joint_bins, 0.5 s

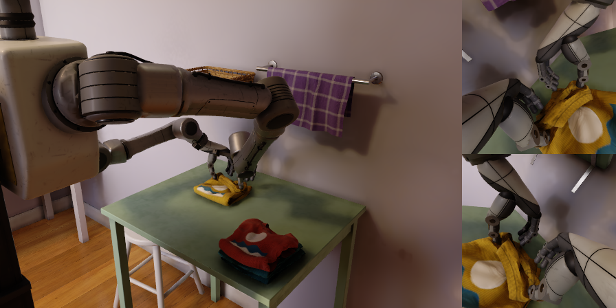R joints 77 30 -117 76 12 -24 111, 738 -25 52, 9 10 -99, 91 39 12, 44, tips 14 21 134, 25 81 135, 6 80 135, -11 81 132. L joints 34 9 -5 67 -152 57 161, 740 74 51, 8 -9 -99, -89 45 -11, 44, tips 14 -21 134, 25 -81 135, 7 -81 135, -11 -81 132. Torso joints 777. Base. Camera -284 -814 662, 72 59 -36, 64 -77 0

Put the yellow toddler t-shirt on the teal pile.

128 128 128 128 127 127 128 108 128 128 128 128 128 128 128 128 128 128 128 128 128 128 128 129 128 127 128 109 128 128 128 128 128 128 128 128 128 128 128 128 128 128 128 128
